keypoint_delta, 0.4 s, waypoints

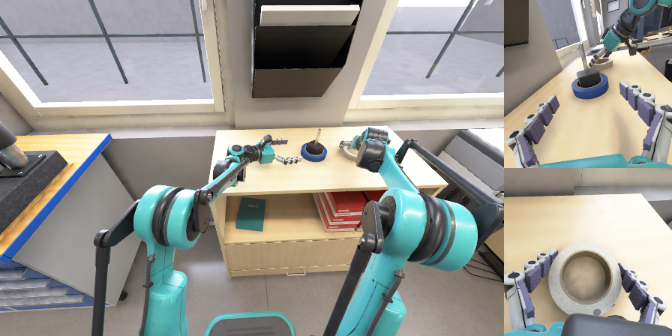R 473 541 696, 28 69 67, 92 0 -39, 108. L 175 503 643, 93 15 33, 33 0 -94, 112. Camera 966, 0 69 73, 100 0 0

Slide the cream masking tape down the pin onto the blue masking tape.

R474429479489498494479498522 L572509487490485584467485513
